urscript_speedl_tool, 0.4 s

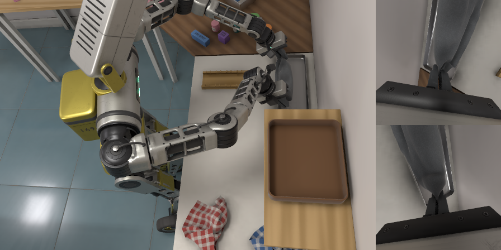R 171 1148 659, 54 84 -6, 83 -54 -9, 3. L 196 1148 881, 54 84 -6, -84 54 9, 5. Base. Camera 1222, -15 88 46, 98 17 0

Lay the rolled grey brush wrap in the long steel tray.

speedl(in_tool([0.002, 0.044, 0.035, -0.05, 0.01, 0.01]), a=5) # right
rq_move(242) # right
speedl(in_tool([-0.002, -0.043, 0.035, 0.07, 0.00, 0.00]), a=5) # left
rq_move(241) # left
set_base([0.000, 0.000, 0.000])
